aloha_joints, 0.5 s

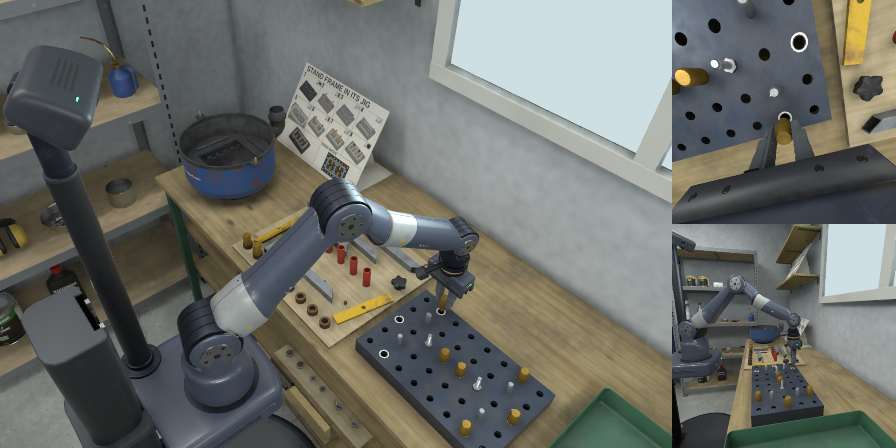R joints 16 55 61 0 64 -17, 607 -160 93, 0 0 -100, -1 100 0, 23. Torso joints 463. Base. Camera -157 -660 1169, 46 56 -68, 78 -63 1
[0.286, 0.958, 1.070, 0.001, 1.115, -0.293, 0.21, 0.463, 0.000, 0.000, 0.000]

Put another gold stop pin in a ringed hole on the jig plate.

[0.282, 0.953, 1.080, 0.000, 1.110, -0.289, 0.00, 0.463, 0.000, 0.000, 0.000]
